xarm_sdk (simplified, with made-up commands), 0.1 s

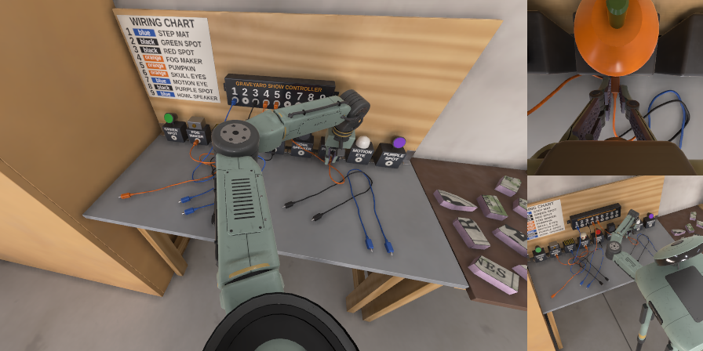R 865 -123 41, 24 0 -97, 1 -100 0, 13. Base. Head 11 46. Camera 234 16 548, 69 13 -71, 19 -98 0
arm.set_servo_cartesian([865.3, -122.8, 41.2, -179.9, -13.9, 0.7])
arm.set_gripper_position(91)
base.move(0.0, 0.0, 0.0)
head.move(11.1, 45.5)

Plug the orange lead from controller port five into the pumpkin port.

arm.set_servo_cartesian([874.6, -123.1, 40.1, -180.1, -14.9, 0.7])
arm.set_gripper_position(0)
base.move(0.2, 0.1, 0.0)
